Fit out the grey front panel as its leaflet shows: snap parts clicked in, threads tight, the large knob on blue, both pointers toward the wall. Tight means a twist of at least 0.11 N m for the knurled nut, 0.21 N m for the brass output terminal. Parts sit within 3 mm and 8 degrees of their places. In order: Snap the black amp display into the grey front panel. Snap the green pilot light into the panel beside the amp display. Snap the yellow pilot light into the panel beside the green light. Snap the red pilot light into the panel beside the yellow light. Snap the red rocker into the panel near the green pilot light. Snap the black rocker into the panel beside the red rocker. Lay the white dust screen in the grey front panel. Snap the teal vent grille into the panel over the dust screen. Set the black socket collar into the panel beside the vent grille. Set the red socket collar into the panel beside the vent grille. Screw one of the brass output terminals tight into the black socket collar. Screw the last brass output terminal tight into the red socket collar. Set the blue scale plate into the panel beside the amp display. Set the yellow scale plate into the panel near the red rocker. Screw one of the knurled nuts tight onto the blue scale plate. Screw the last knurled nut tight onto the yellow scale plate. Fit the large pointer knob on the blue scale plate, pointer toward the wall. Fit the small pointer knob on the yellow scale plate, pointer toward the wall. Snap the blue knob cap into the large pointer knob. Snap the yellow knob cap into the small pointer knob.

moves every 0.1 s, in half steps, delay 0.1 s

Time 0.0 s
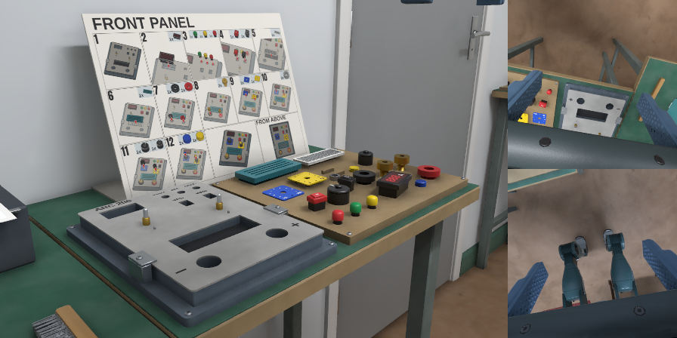C517 R615502430500600500574500567110e683456459 L535498350501600500426500433110e562446280

hold
B501502496
B505506486
B511511473
B516516460
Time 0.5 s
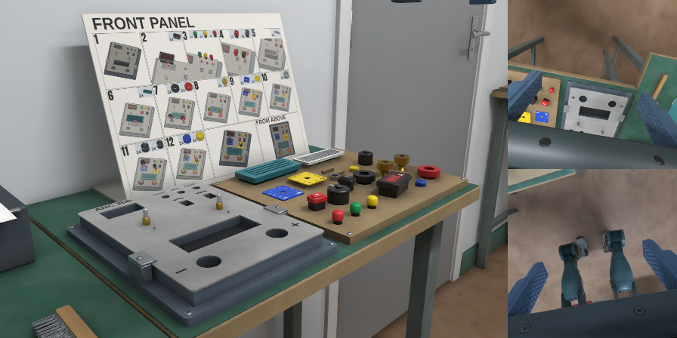C517 R616502433500600500577500564110e685456459 L532498356500600500423500436110e556446285

B521521448
B524525439
B527527432
B529528428
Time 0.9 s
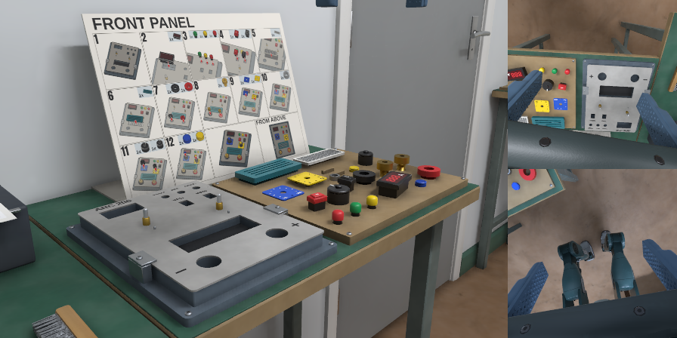C517 R618502442500600500587500549110e691456455 L522498382500600500413500451110e533446308

B530529427
B529528429
B527527431
B524524438
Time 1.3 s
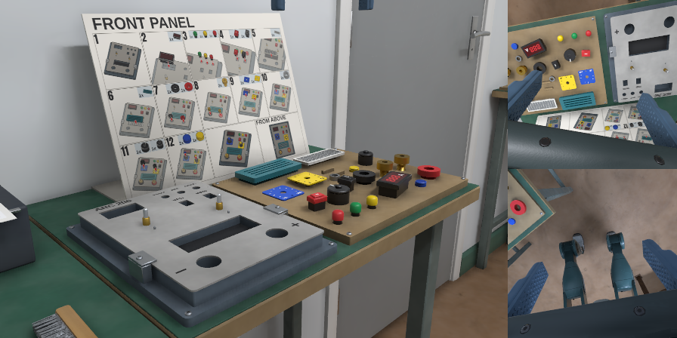C517 R623502454500600500596500528110e697456451 L516498416500600499404500471110e511446341

B521521447
B517517458
B512512470
B506507483
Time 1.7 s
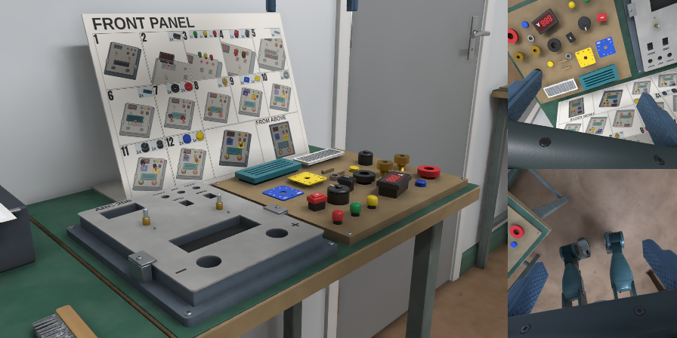C517 R628503460500600500599500515110e701456447 L517499437500600499401500484110e502446364

hold
hold
hold
hold
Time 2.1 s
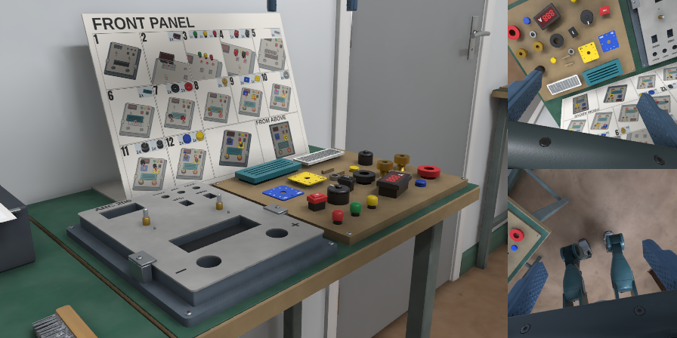C517 R629502460500600500599500514110e701456447 L517498438500600499401500485110e501446365

hold
hold
L514522497500508500500
L528546496500518500460
L540568493500526500460
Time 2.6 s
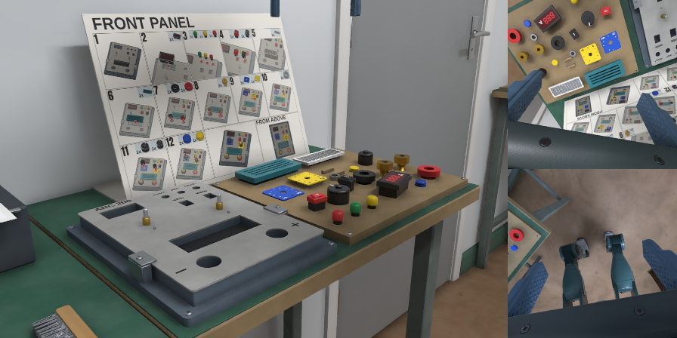C517 R628502460500600500599500514110e701456447 L520503438500600499400500492109e500447365

L550584492500532500460
L553590490500536500460
L553590490500536500460
L552590492500534500467
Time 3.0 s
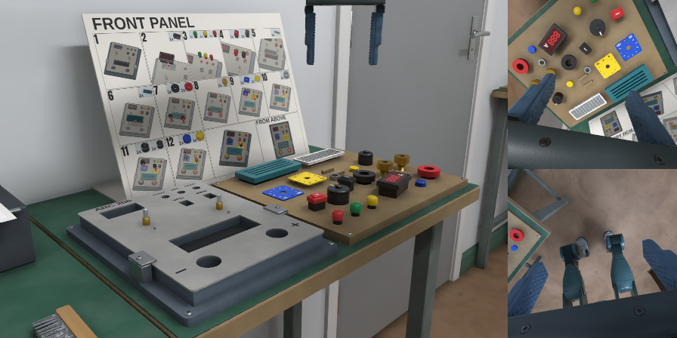C517 R628502460500600500599500514110e701456447 L531522435500600499402500518073e499450370

L552590492500534500500
L554588492502534498500
L551588490502534498500
L547586490500532500500
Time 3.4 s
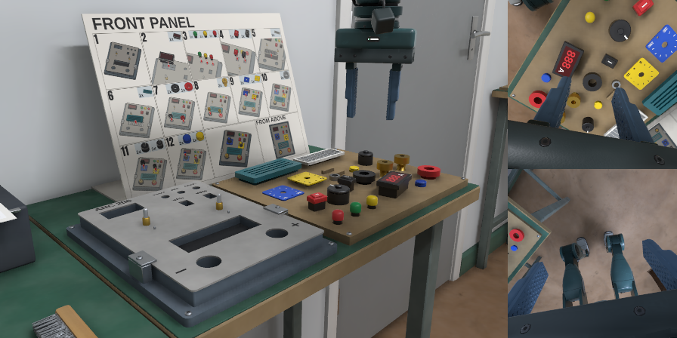C517 R628502460501600500599499514110e701456447 L543542433500600499410500543049e501451382

L544580493500528500500
L534564495500520500500
L520544496502514498500
L508522499
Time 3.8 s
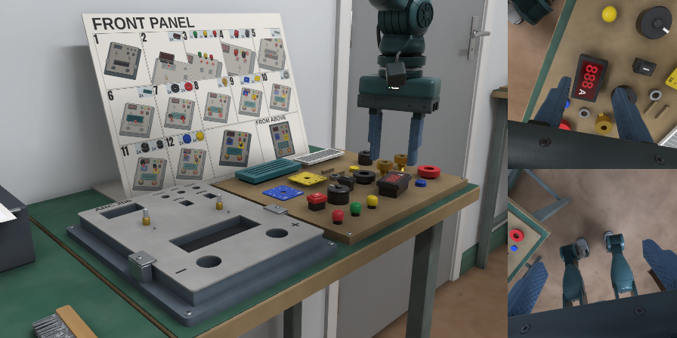C517 R628502460500600500599500514110e701456447 L550557432500600499418500557049e506454395

L502506500
hold
hold
L500510500
L500522500
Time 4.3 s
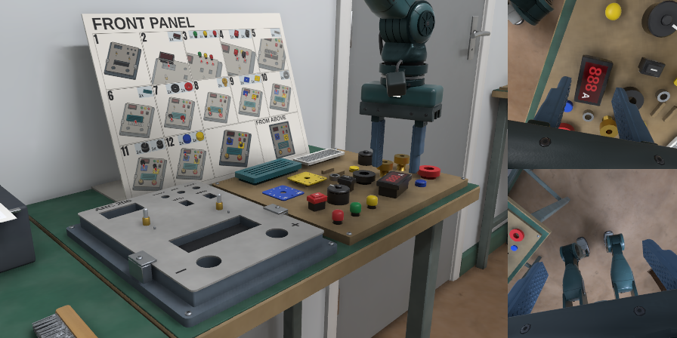C517 R628502460500600500599500514110e701456447 L551558432500600500418500558049e506455396

L500522500
L500518500
L500512500
L500506500
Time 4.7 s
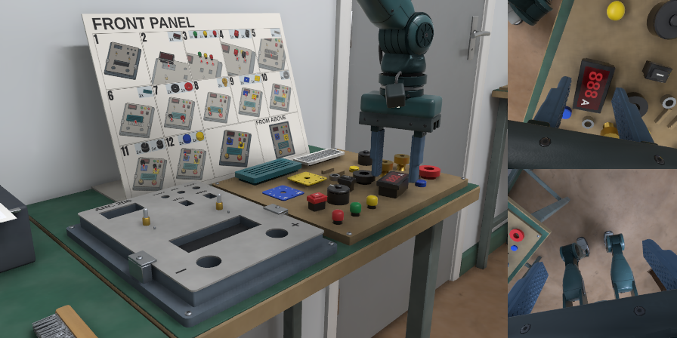C517 R628502460500600500599500514110e701456447 L551562432500600500418500558049e506457398

hold
hold
L500500500500500500460
L500500500498500500460
L500500500498500500460
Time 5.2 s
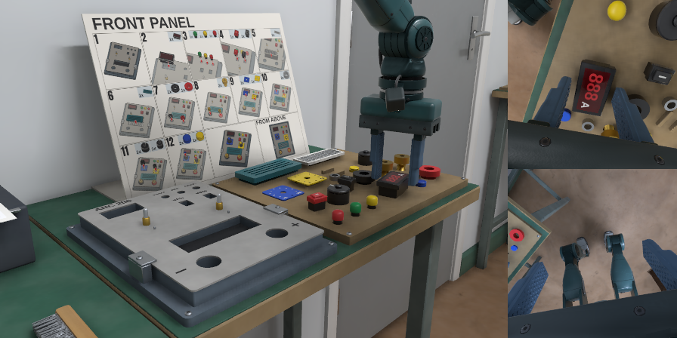C517 R628502460500600500599500514110e701456447 L551563432500600500418501557043e507457398

L500500500500500500461
hold
hold
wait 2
L490478499
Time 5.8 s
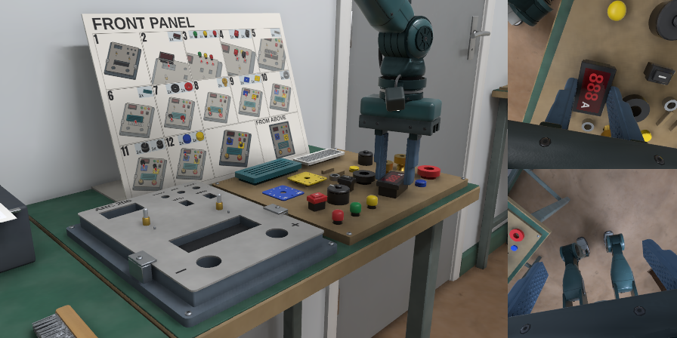C517 R628502460500600500599500514110e701456447 L551563432500600499418501557035e507457398

L475458494500502502500
L449452486
L422456478500504500500
L408466475500506500500e451536381
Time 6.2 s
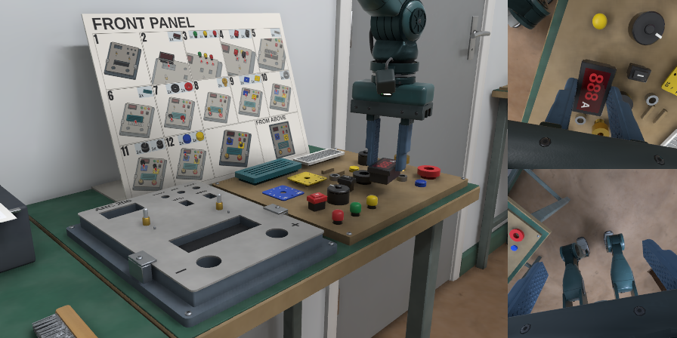C517 R629502460500600500599500514110e701456447 L542554430500600500419500559035e499456382

L408476473500506500500
L424488478498504502500
L443494484498504502500
L449494486e488558449
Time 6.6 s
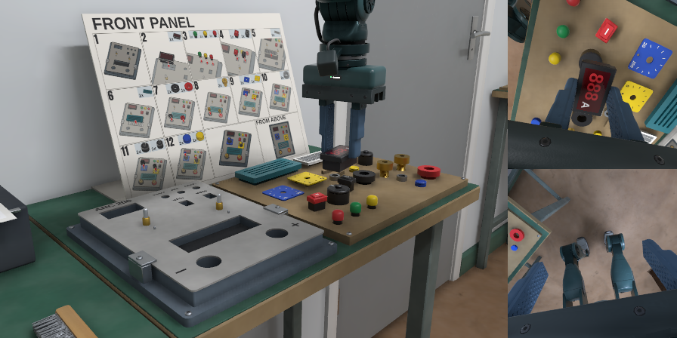C517 R628502460500600500599500514110e701456447 L525550425501600500421501562035e493467362

L451496486500502502500e492548452
L445498484500504500500e503488466
L428496481498504500500e514438477
L416494476498504502500
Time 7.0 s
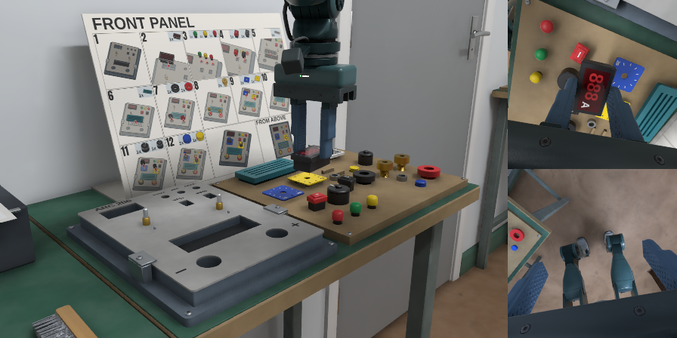C517 R628502460500600500599500514110e701456447 L513549422501600500424501564035e493466354

L406496473500504502500
L402498473502506500500
L402502473500506500500
L402504473500506500500
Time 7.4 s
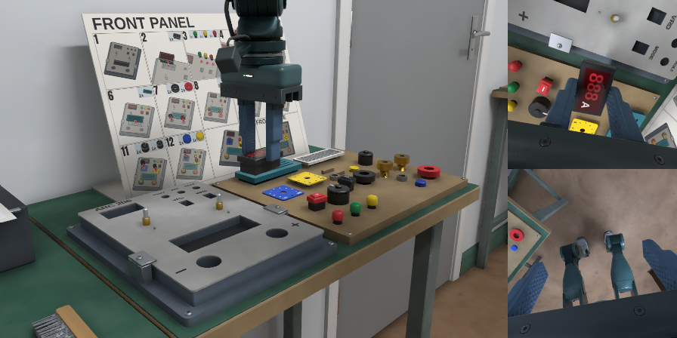C517 R628502460500600500599500514110e701456447 L492548416501600500426501567035e496459349

L402506471500506502500
L402508473500506502500
L402512473500506500500
L406516473500506500500
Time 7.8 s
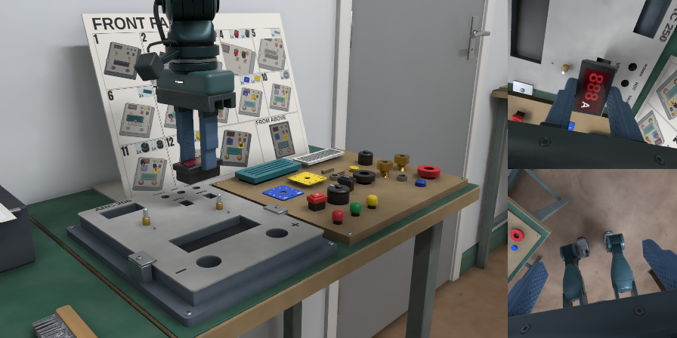C517 R628502460500600500599500514110e701456447 L471550410501600500429501571035e495463347

L410520475500506502500
L424522480500506502500
L447524486
L471522492498502502500
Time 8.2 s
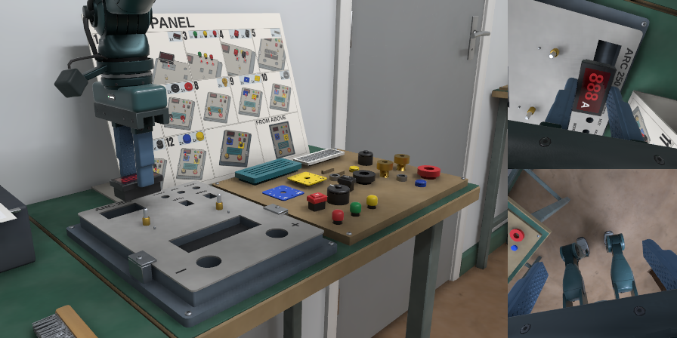C517 R628502460500600500599500514110e701456447 L452555405501600500432501573035e493471349

L490512497
L498502500
hold
hold
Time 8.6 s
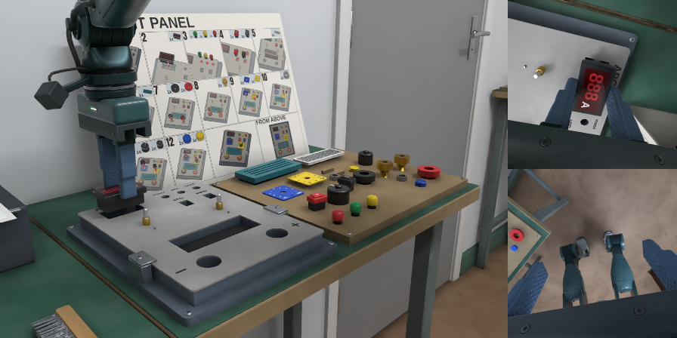C517 R628502460500600500599500514110e701456446 L450557405500600499433501574035e492473350

L500506502
L500510502
L500516500
L500516498
L500510500
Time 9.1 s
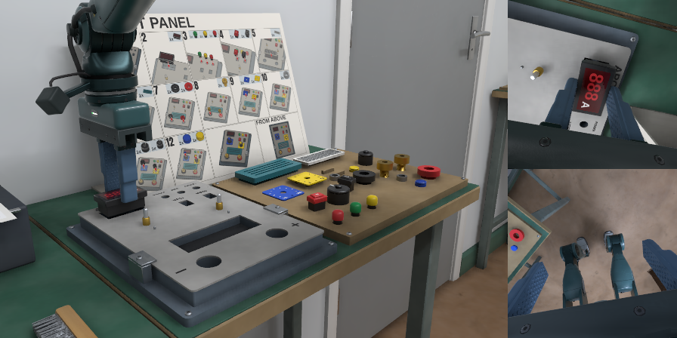C517 R628502460500600500599500514110e701456447 L450559405500600499433501574035e492474350

L500506500
hold
hold
L500508500
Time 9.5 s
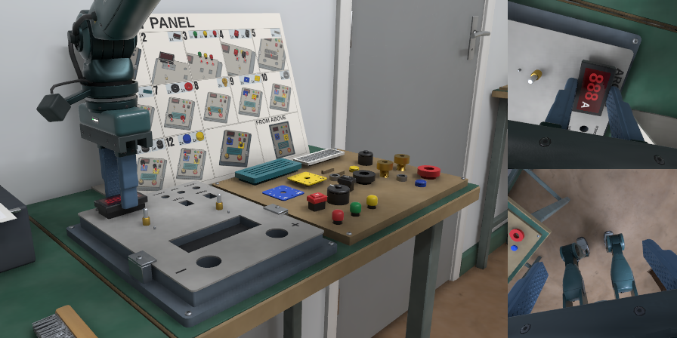C517 R628502460500600500599500514110e701456447 L450560405500600499433501574035e492475350

L500516500
L500520500
L500518502
L500522502
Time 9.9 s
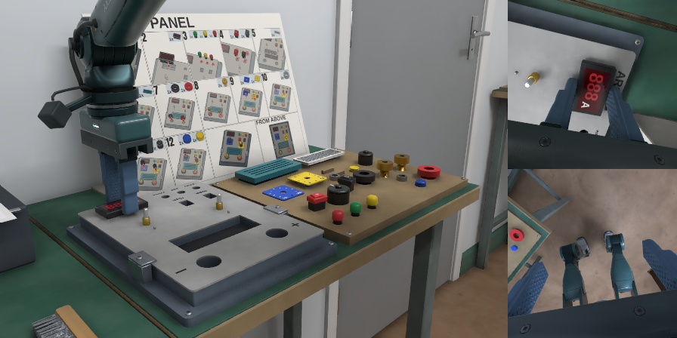C517 R629502460500600500599500514110e701456447 L450562405500600499433501574035e492476351

L500528502
L500530500
L498526500
L500518500
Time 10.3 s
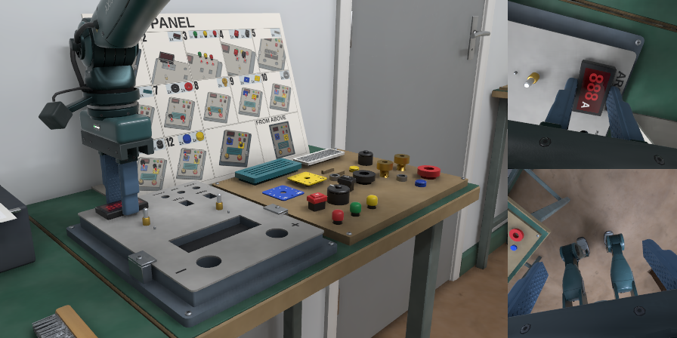C517 R629502460500600500599500514110e701456447 L450563405500600499432501574035e492477351

L500506500
L500500500
L500494500
hold
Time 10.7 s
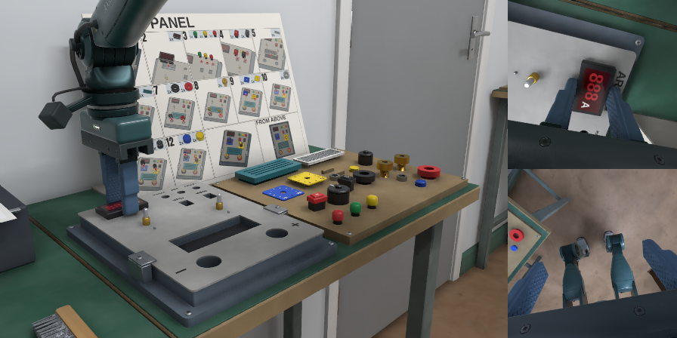C517 R628503460500600500599500514110e701456447 L450563405500600499433501574035e492476351

L498492502
hold
hold
L500492500500502500510
L500492500500502500509
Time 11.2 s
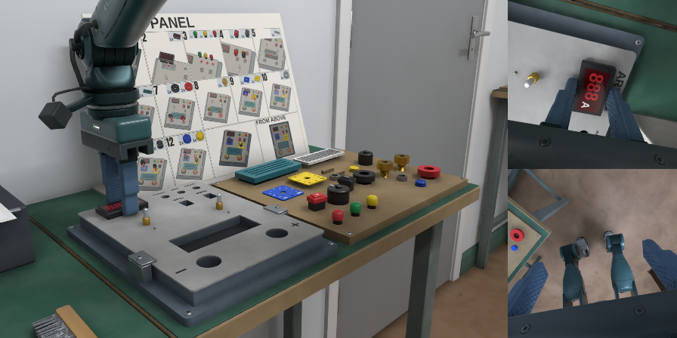C517 R628502460501600500599499514110e701456446 L450563405500600499433501574036e492476351

L500494500
hold
hold
hold
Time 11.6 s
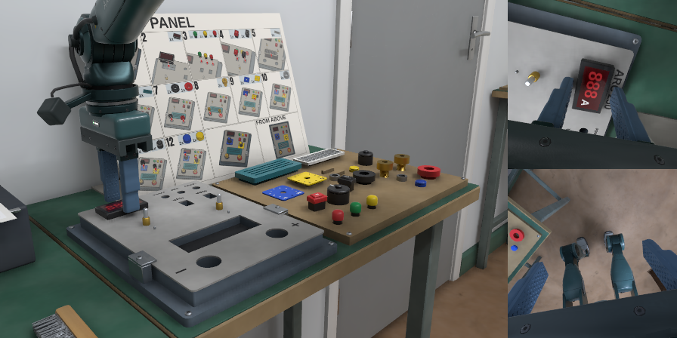C517 R628502460500600500599500514110e701456447 L450562405500600499433501574044e492476351

hold
hold
hold
L500502498
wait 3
L510484501500500500484
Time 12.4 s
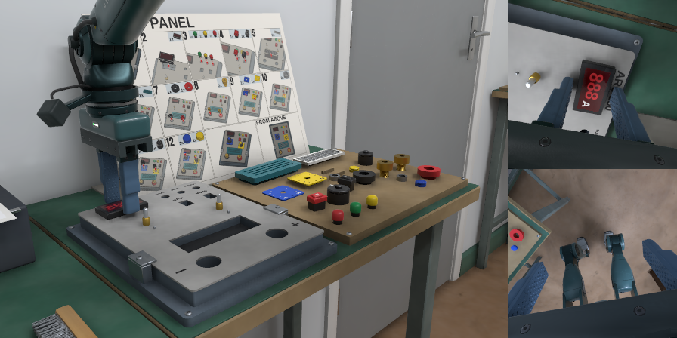C517 R628502460500600500599500514110e701456447 L450562404500600499433501574044e492476350

L526468502e508456493
L554464504
L581470504
L595480505
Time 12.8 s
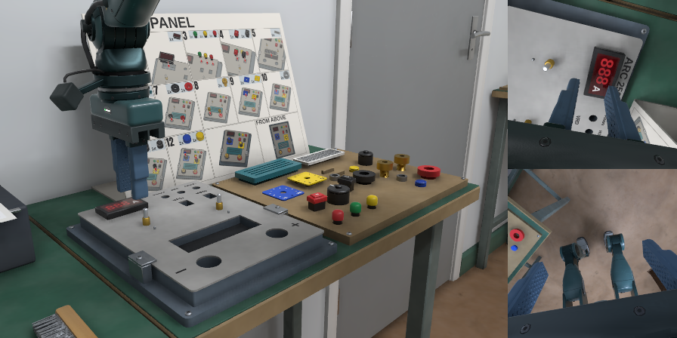C517 R628502460500600500599500514110e701456447 L459556405500600499433501574028e494464348

L599488507
L601492506
L603494506e516462499
L601498506e512470505
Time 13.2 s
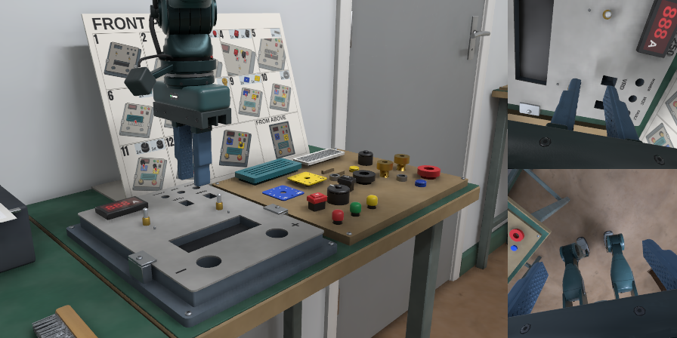C517 R628503460501600500599499514110e701456447 L481553406500600499433500574028e498454347

L601502506
L601504506
L601506506
L601508506
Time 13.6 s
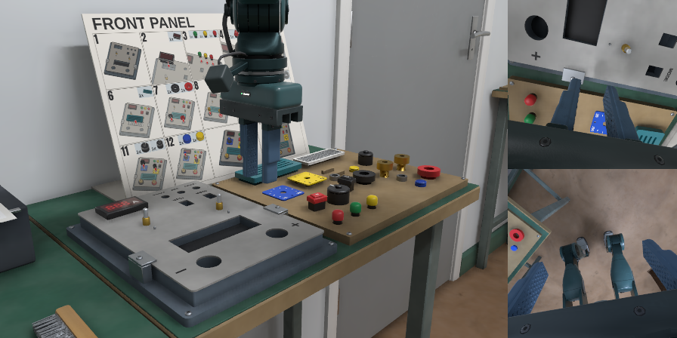C517 R628502460501600500599500514110e701456447 L503553407500600499433500574028e499452349

L601512506
L593518507
L585522506
L560524503
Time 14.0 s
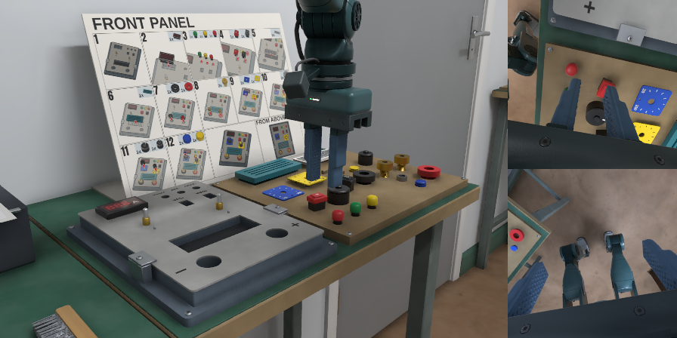C517 R628502460500600500599500514110e701456447 L524556409500600499433500574028e494462354

L534522503
L516514503
hold
hold
